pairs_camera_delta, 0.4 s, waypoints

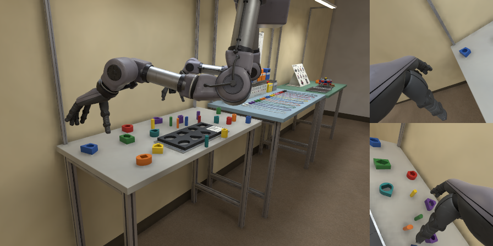R -68 -138 1461, -2 95 31, -97 -9 22, 96, tips 15 -12 123, 26 105 124, 5 106 125, -11 40 66, -27 38 60. L -297 8 825, -15 94 30, 90 25 -35, 96, tips 15 12 123, 26 -105 124, 5 -106 125, -16 -106 122, -40 -102 103. Base. Camera 1340, 2 -95 -31

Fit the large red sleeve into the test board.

R: position x=+0 y=+0 z=+0 thumb thumb_x=+0 thumb_y=+0 thumb_z=+0 ring ring_x=+0 ring_y=+0 ring_z=+0 little little_x=+0 little_y=+0 little_z=+0 | L: position x=+0 y=+0 z=+0 rotation rx=+0.2 ry=-0.2 rz=-0.3 | base forward=+6 left=+15 turn_left=+11.5
